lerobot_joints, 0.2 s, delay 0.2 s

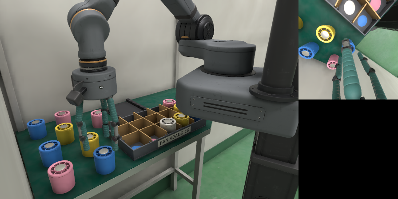R joints 31 -103 42 101 -11 44 92, 311 285 89, 0 -1 -100, -52 -85 1, 72. Torso joints 780. Base. Camera -38 618 389, 48 -80 -36, -86 -51 -1
{"j1.pos": 31.1, "j2.pos": -103.5, "j3.pos": 41.7, "j4.pos": 101.1, "j5.pos": -11.4, "j6.pos": 43.7, "j7.pos": 92.2, "grip.pos": 56, "t1.pos": 780.4, "forward.pos": 0.0, "left.pos": 0.0, "turn_left.pos": 0.0}

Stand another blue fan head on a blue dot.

{"j1.pos": 31.3, "j2.pos": -104.1, "j3.pos": 44.9, "j4.pos": 100.8, "j5.pos": -10.4, "j6.pos": 40.3, "j7.pos": 93.6, "grip.pos": 56, "t1.pos": 780.4, "forward.pos": 0.0, "left.pos": 0.0, "turn_left.pos": 0.0}
